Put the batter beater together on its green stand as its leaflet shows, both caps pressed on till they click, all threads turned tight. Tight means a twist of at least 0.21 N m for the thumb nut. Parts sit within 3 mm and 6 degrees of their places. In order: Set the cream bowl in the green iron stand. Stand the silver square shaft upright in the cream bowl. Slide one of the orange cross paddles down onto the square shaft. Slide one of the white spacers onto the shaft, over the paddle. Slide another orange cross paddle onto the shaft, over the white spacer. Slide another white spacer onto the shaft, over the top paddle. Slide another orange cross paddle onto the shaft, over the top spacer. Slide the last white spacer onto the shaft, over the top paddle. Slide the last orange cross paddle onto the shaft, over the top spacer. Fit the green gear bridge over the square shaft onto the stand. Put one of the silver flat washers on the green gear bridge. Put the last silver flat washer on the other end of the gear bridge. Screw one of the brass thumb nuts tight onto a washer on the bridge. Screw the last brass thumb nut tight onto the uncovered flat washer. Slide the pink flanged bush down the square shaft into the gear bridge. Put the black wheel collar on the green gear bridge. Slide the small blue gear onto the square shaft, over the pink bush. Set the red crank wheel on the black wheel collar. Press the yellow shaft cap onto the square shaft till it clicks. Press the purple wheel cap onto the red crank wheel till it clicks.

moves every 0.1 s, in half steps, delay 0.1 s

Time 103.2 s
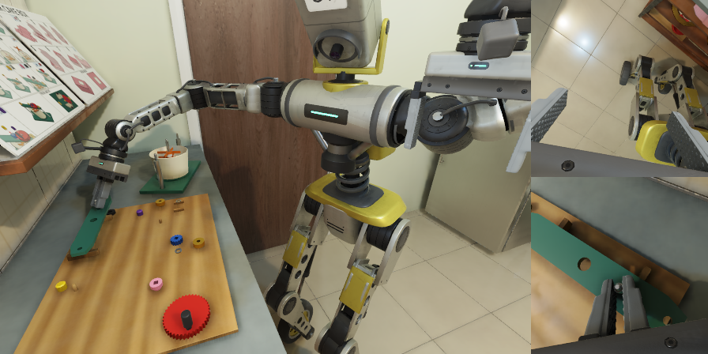C526 R382593405472582450412499548009e442535491 L563536334500600501432500573110e633498332

R542462595498510501500
R533450595500510500500
R524442594499510498500
R518440595499510498500
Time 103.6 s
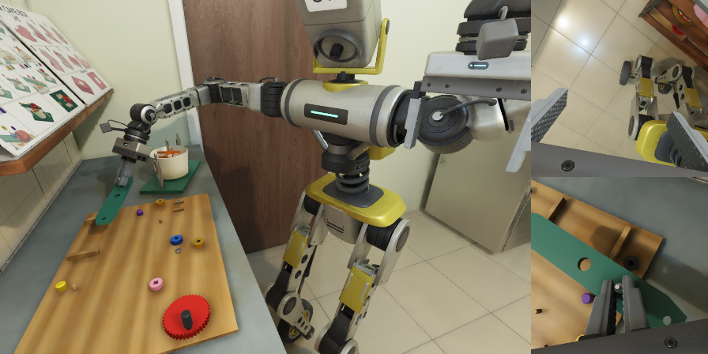C526 R390584425468582452416499555009e456536508 L563536334500600501432500573110e633498332

R517440597498510501500
R518442599498510501500e568516544
R520448603500510500500e565520537
R520454603500510500500e565520532
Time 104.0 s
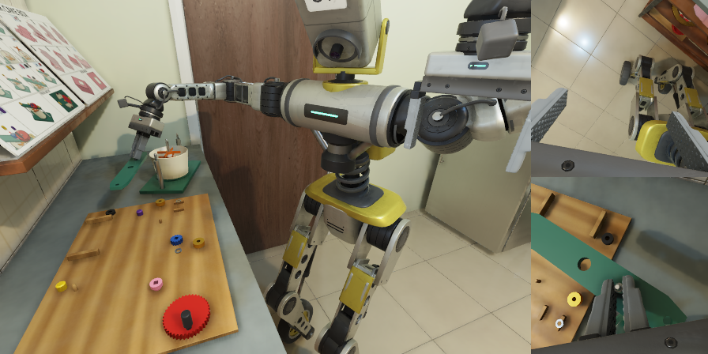C526 R395572446465582454421500561009e470538518 L563536334500600501432500573110e633498332

R522460604497510499500e562516527
R524464608497512499500e566516525
R527470609500512500500e564516520
R529476605500510500500
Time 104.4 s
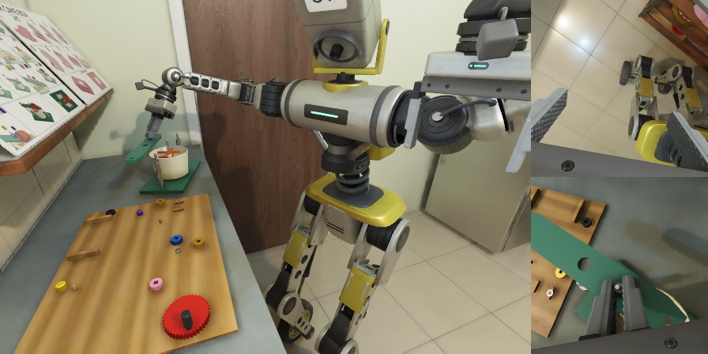C526 R400564468461582457426500567009e484542523 L563536334500600500432500573110e633498333

R528488597500508500500
R526500583500508500500
R517516554
R509526531498502501500
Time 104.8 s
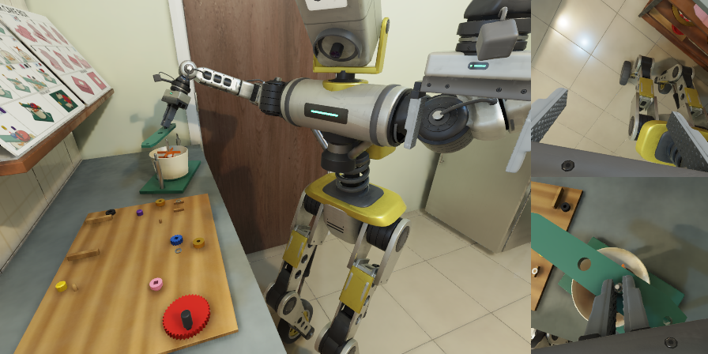C526 R406563488459582460430500572009e495544525 L563536334500600500432500573110e633498332

R503520512e511516500
hold
hold
hold
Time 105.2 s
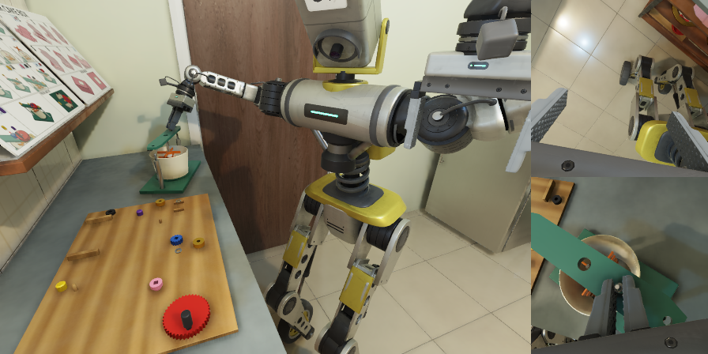C526 R406566490458581460430500572009e496546525 L563536334500600500432500573110e633498332

R500508500
R500516500
R500518500
R500514500
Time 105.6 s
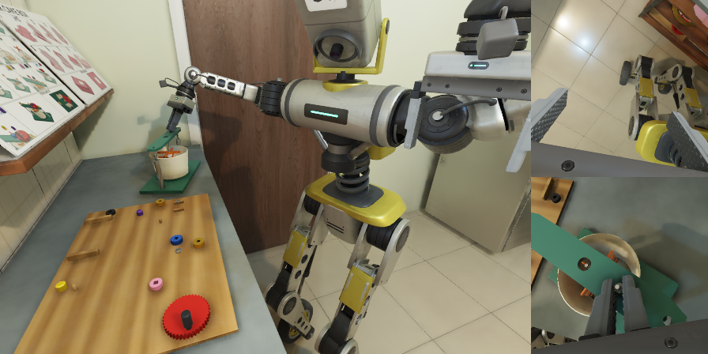C526 R406568490458582460430500572009e497546525 L563536334500600500432500573110e633498332

R502514499
R502514499
hold
R500502500
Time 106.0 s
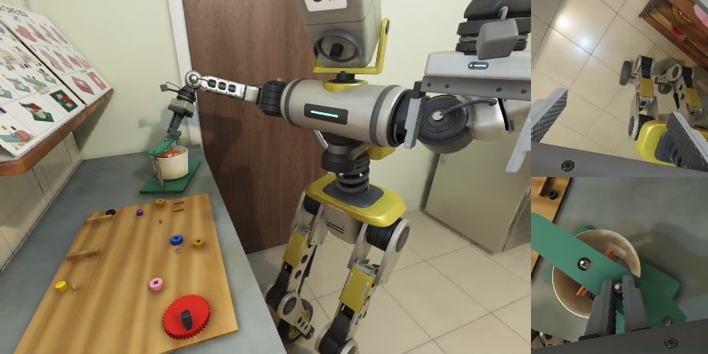C526 R406572490458582460430500572009e498547525 L563536334500600500432500573110e633498332

hold
hold
R500504500
R500510500
R500514500
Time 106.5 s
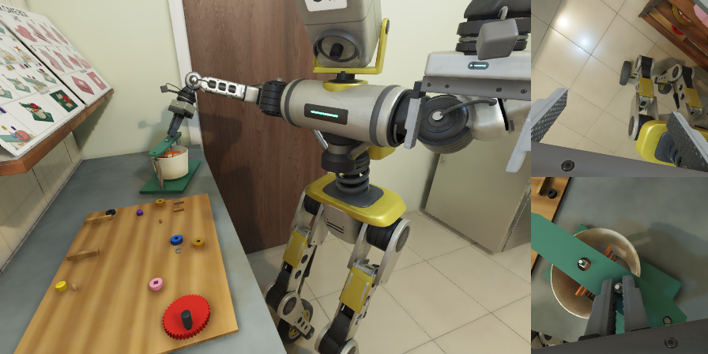C526 R406573490459582460430500572009e498547525 L563536334500600500432500573110e633498332

R502514499
R502514499
R500514500
hold
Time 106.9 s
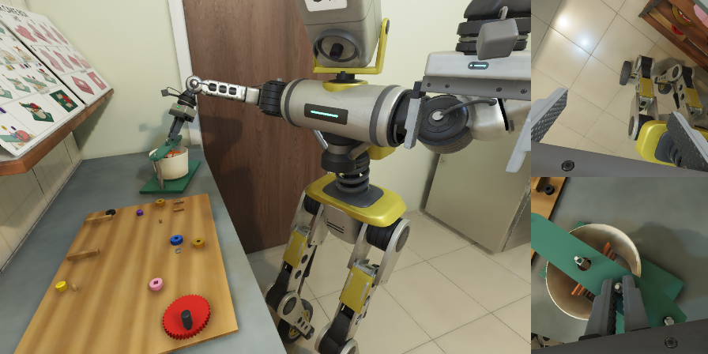C526 R406576490458582460430500572009e498547525 L563536334500600500432500573110e633498332

hold
hold
R500502500500502500513
hold
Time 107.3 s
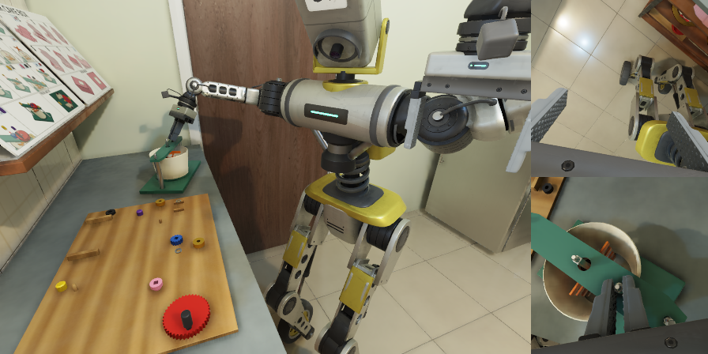C526 R406577490458581460431500572014e499547525 L563536334500600500432500573110e633498332

hold
hold
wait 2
R499474498500498500500
R496450491502496499500e478490499
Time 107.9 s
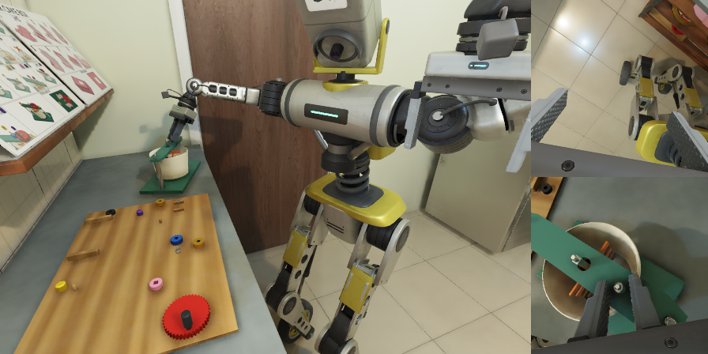C526 R406577490458581460431500572022e498547525 L563536334500600500432500573110e633498332

R491446471503488497500e462486497
R491456449506478493500e445482494
R501476428508472492500
R514494413510468493500
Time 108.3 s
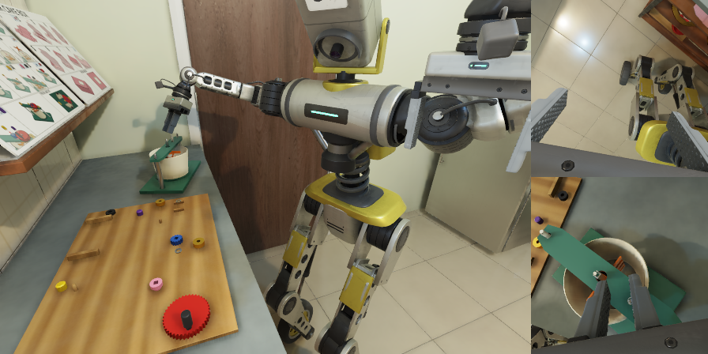C526 R405566480467584458421500562022e488543524 L563536334500600500432500573110e633498332

R527508403512464492500
R533516402512462492505
R536522403513464494500e454490485
R538524404513464494500e447492480
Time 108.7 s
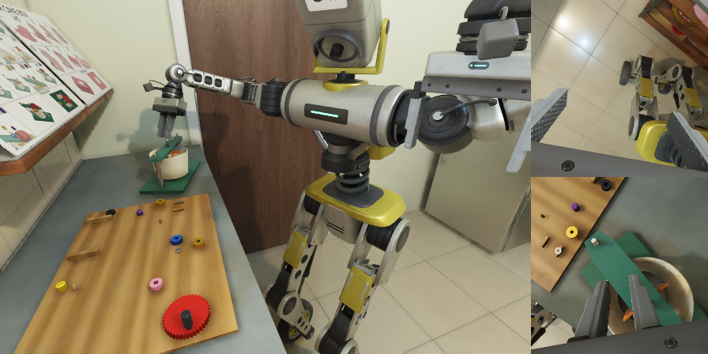C526 R410568462481589459409500542027e478539521 L563536334500600500432500573110e633498332

R538526404513462494500e444488477
R537528407512462497500e437484467
R537528407513464499500e435486463
R538528409513464499500
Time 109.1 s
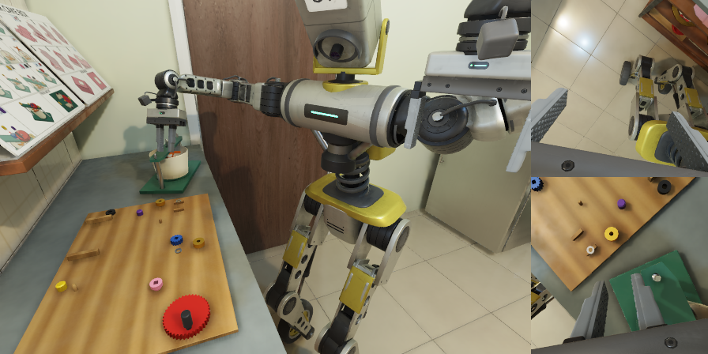C526 R420575439496594465401500512027e465537514 L563536334500600500432500573110e633498332

R537528407513462499500
R535528408513462501500
R534530408514464502500
R534530408514464502500
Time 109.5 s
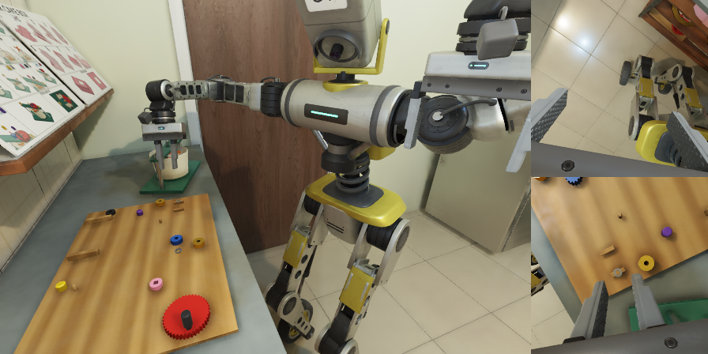C526 R426580421503597474401500487027e448534500 L563536334500600500432500573110e633498332

R534530408512464503500
R532530409512464503500e442494399
R532530409511464506500e450490393
R531530407511462506500
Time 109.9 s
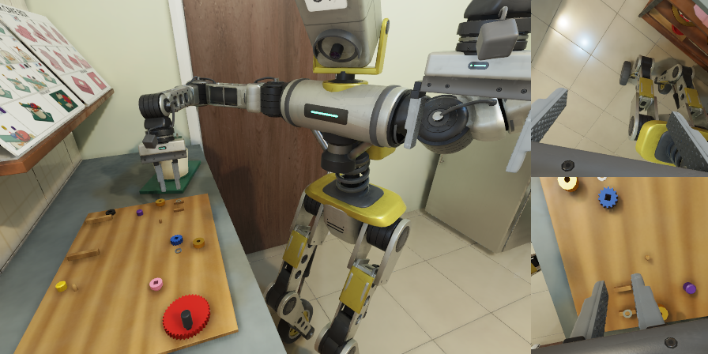C526 R433587402506599486408500461027e435533479 L563536334500600500432500573110e633498332

R529532408512462508500
R528534411510464509500
R528538415510464509500
R527542422508468508500
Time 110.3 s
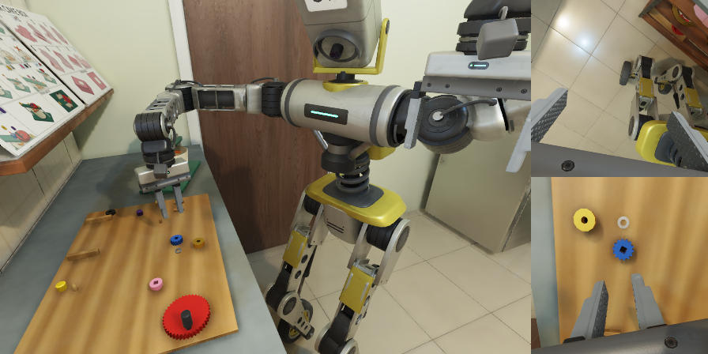C526 R440595380503600497424500435027e430534453 L563536334500600500432500573110e633498332

R519546444505478506500
R510542467502488504500
R502526486
R501508497500498500500
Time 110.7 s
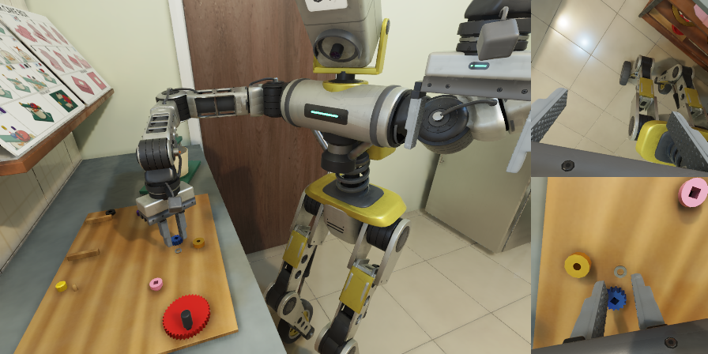C526 R443603372500600500432500427027e431538442 L563536334500600500432500573110e633498332

R500500500
hold
R500502500
R500512500
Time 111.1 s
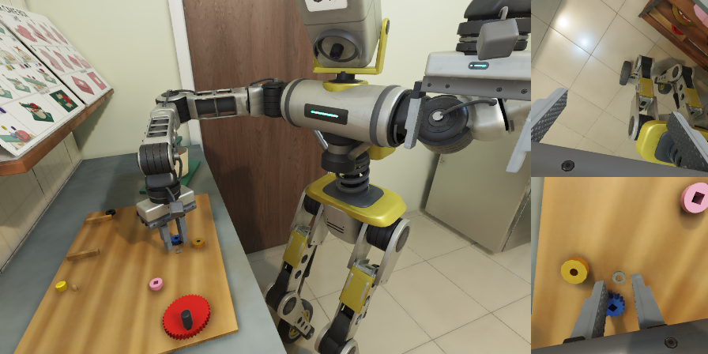C526 R443603372500600500432500426027e431538442 L563536334500600500432500573110e633498332

R500522500498500501500
R500524500
R501520502
hold
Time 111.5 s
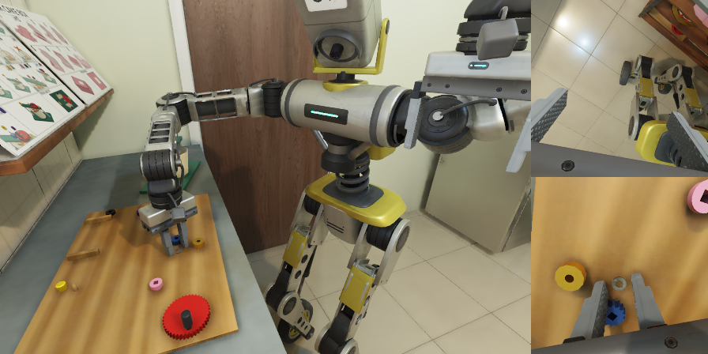C526 R443608372500600499432499426027e431540442 L563536334500600500432500573110e633498332

hold
R500502500500500500497
hold
R499502498500500500497
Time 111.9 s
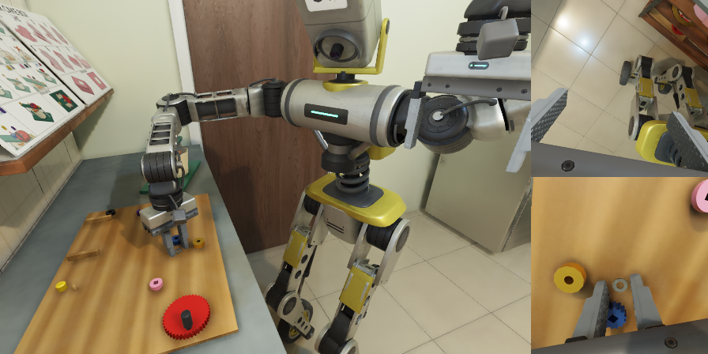C526 R443608372500600500432500426024e431540442 L563536334500600500432500573110e633498332

hold
R498502496500500500497
R499502498498500501497
R499502498498500501497
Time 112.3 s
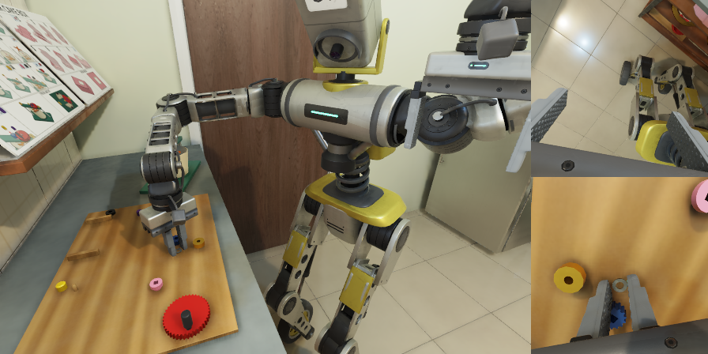C526 R443608372500600500432500426016e431540442 L563536334500600500432500573110e633498332

hold
R499502498500500500497
hold
R500502500500500500497
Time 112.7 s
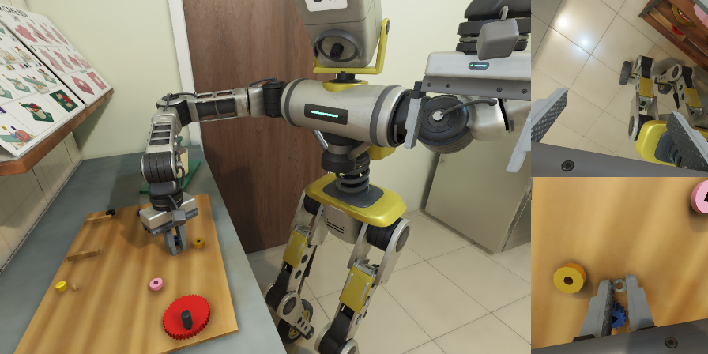C526 R443608372500600500432500426015e431540442 L563536334500600500432500573110e633498332

hold
R500502500500500500497
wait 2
R497478503500500500497
R494454511
R486444533498494501500
R477448556500490500500
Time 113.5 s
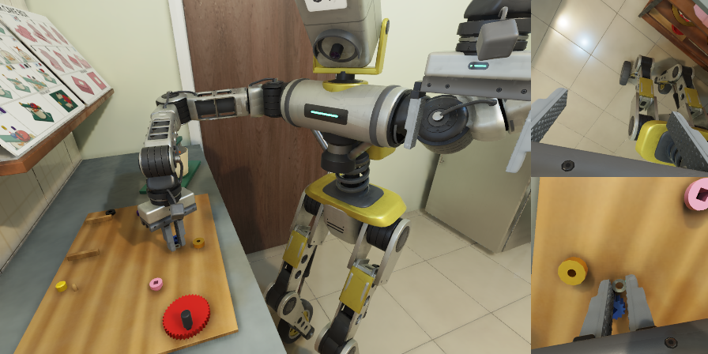C526 R442602373500600500433500426015e430537446 L563536334500600500432500573110e633498332

R464454577500488500500
R457458591500488500500e506476598
R454464597502488499500
R454464597502486499500
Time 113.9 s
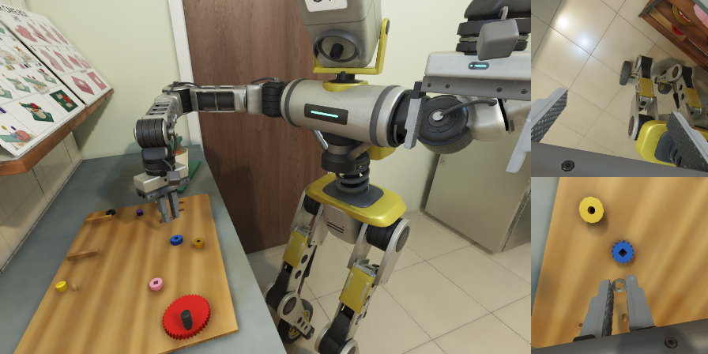C526 R435592391499600499440499420015e432532466 L563536334500600501432499573110e633498332

R453462595500486500500
R453460595500486500500
R453458595502486499500
R453456595502486499500
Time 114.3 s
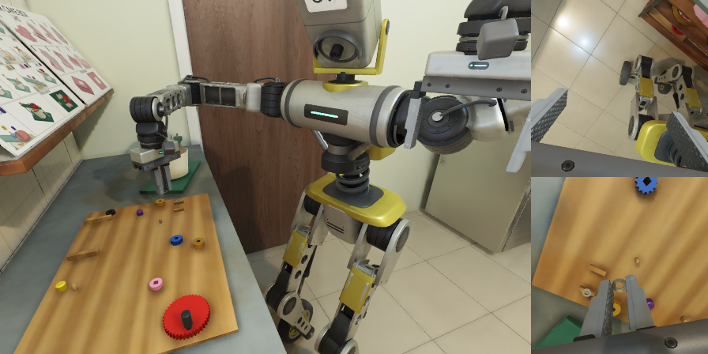C526 R425584411500600499448499414015e438532485 L563536334500600501432500573110e633498333

R455456595500488500500
R454456593501488502500
R454456593503486501500
R455458590502486499500
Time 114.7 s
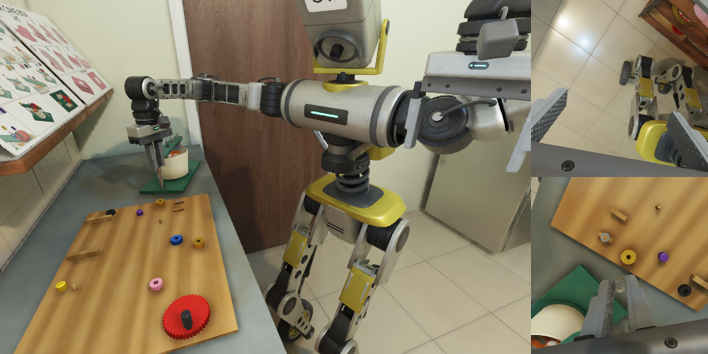C526 R415574432500600499457499410015e446533497 L563536334500600501432500573110e633498333

R461470579500488500500
R469486564501492502500
R481508541503496501500
R490522522
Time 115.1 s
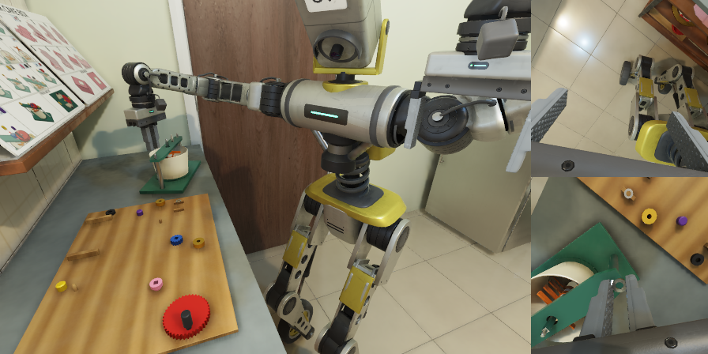C526 R407569447500600499463499407015e451534503 L563536334500600500432500573110e633498333

R495520509500498500500
hold
hold
hold
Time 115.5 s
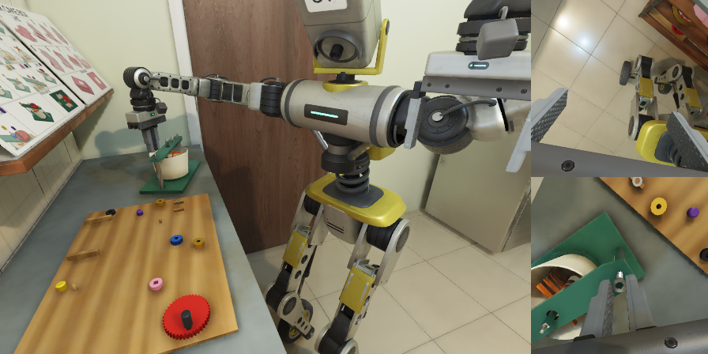C526 R406572449500600499465499406015e451534504 L563536334500600500432500573110e633498333

hold
R499506498
R497512499
R498516501
R500516500
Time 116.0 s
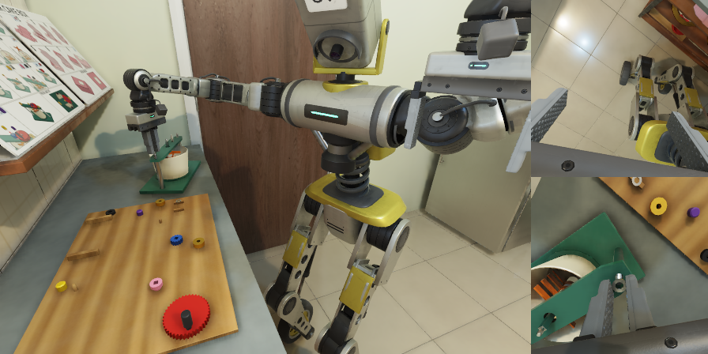C526 R406574449500600499465499406015e451534504 L563536334500600500432500573110e633498333

hold
R500504500500500500497
R499500498500500500497
hold
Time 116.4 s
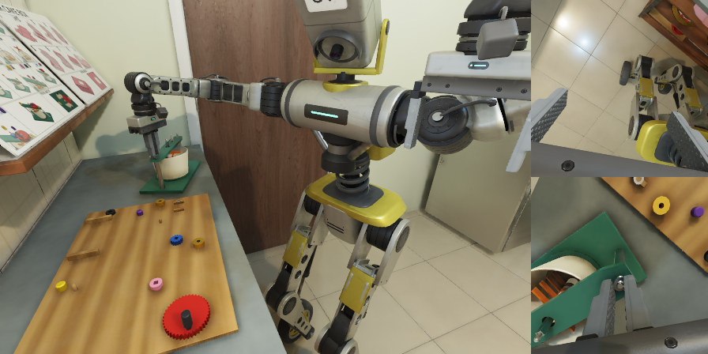C526 R406576450500600500465500407011e452534504 L563536334500600500432500573110e633498333

R498500496498500501497
hold
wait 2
R498506496
R498512496
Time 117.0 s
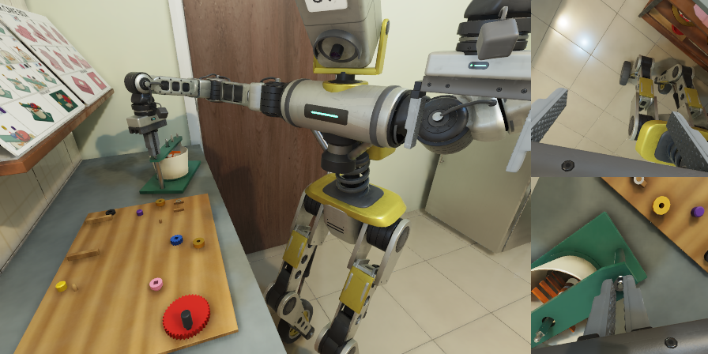C526 R406576449500600500465500407010e452534504 L563536334500600500432500573110e633498333

R498518496500500500500
R498522496
R498518496
hold
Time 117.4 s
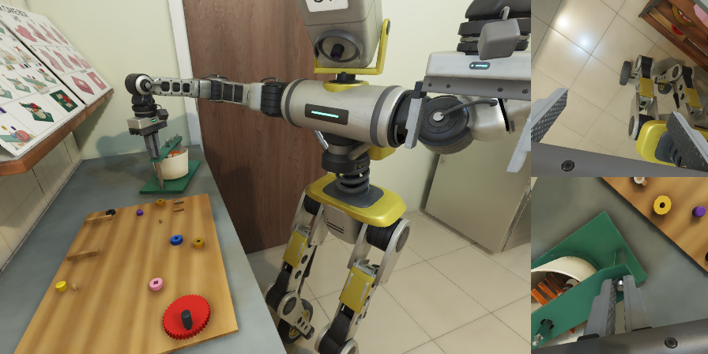C526 R406577449500600500464500407010e452534504 L563536334500600500432499573110e633498332

hold
hold
hold
hold
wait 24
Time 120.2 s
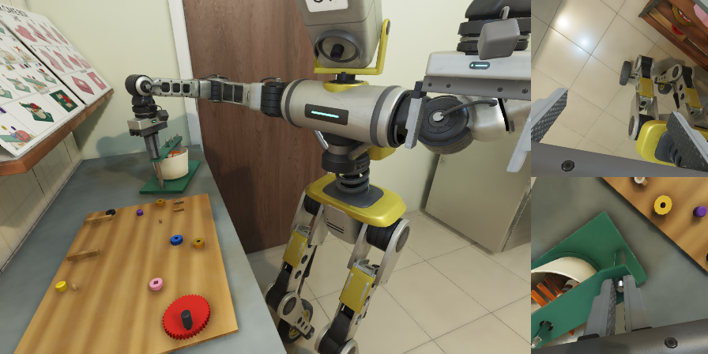C526 R406578449500600500464500407010e452534504 L563536334500600500432500573110e633498333

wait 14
R498502496
R498498496500500500514
R498496496
R498496496498500501500
hold
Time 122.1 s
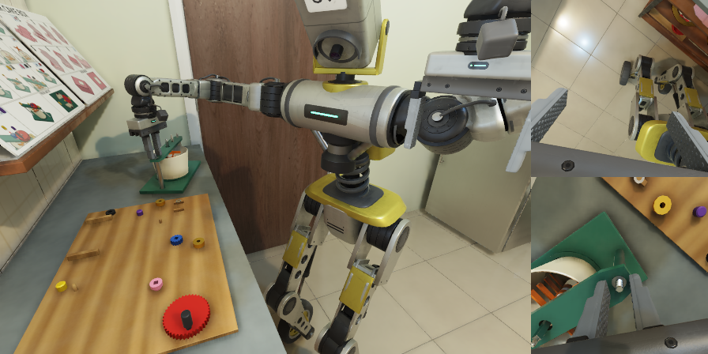C526 R406577449500600500465500406024e452534504 L563536334500600500432500573110e633498333

hold
hold
hold
R502478499
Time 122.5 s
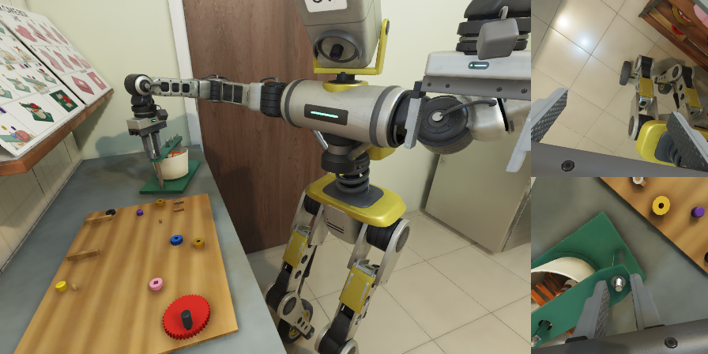C526 R406577449500600500465500407024e452534504 L563536334500600500432500573110e633498333

R503460497500498500500
R513466490500492500500
R522486481500486500500
R536510467500476500500
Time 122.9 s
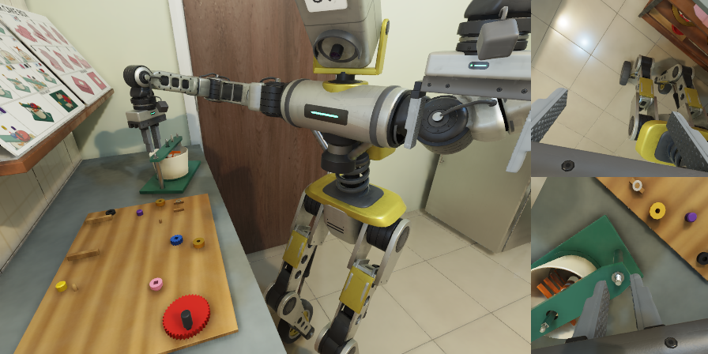C526 R409571447500600499470499405024e451534503 L563536334500600500432500573110e633498333

R546532455500468500503
R548548450500464500500
R543556450500462500500
R540560452500462500500
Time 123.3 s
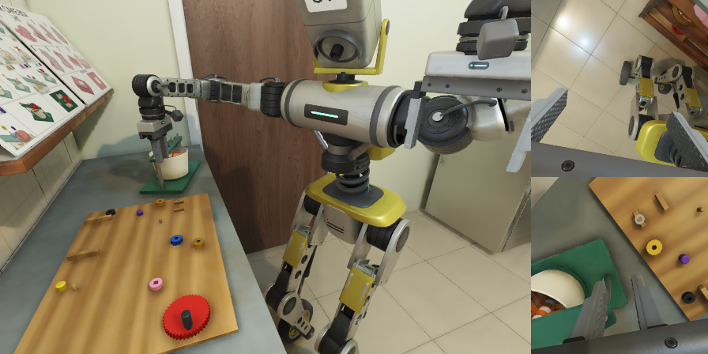C526 R418580437499600500495500400027e449534502 L563536334500600500432500573110e633498333

R539564454500462500500
R536566458500462500500e482500480
R532568464499464498500e481498478 Le501498497
R522564475499472498500
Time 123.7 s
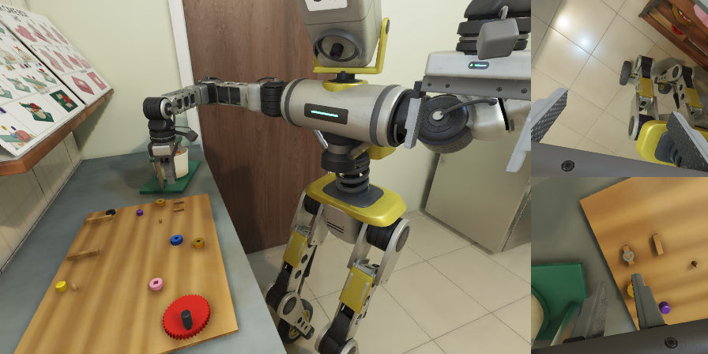C526 R426594428500600500522500403027e446534497 L563536334500600500432500573110e633498332

R510554487500484500500
R503532497500494500500
hold
hold
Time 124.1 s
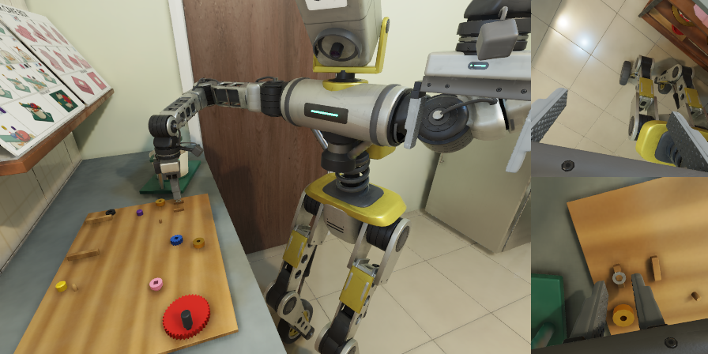C526 R427601426500600500530500405027e444535495 L563536334500600500432500573110e633498332

hold
R500512500
R500522500
R501524502
R500518500
